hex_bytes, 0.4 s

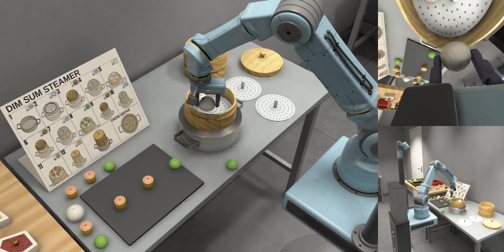R 37 888 1001, 0 100 0, 100 0 -5, 51. Base. Camera 1085, 0 70 71, 100 -1 0

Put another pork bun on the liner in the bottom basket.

93C8328937FC7F884C4AF800800800
